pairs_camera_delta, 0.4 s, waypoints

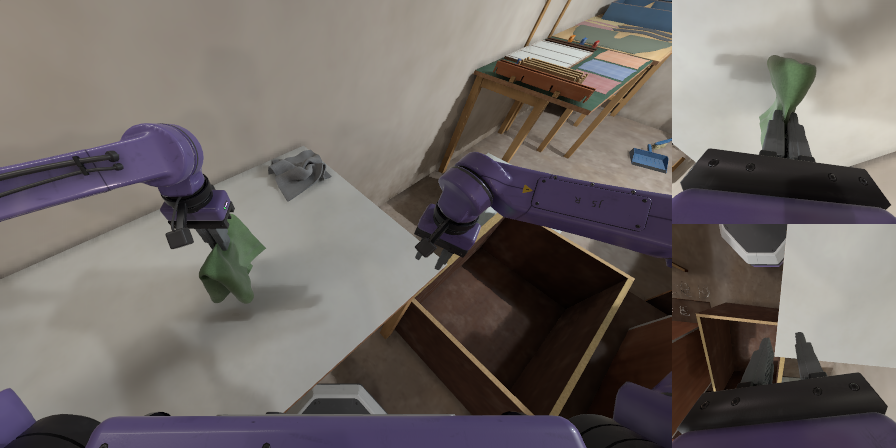R 202 71 535, 0 62 78, -83 -44 35, 33. L -234 36 503, 0 63 78, -100 0 0, 8. Base. Head 0 52. Camera 1426, 0 -62 -78

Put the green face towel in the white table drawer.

R: position x=-1 y=+0 z=+0 | L: position x=-2 y=+1 z=+0 rotation rx=+0.0 ry=-0.1 rz=-0.2 grip=-4 | base forward=+0 left=+0 turn_left=+7.5 | head pan=+0.1 tilt=+0.0
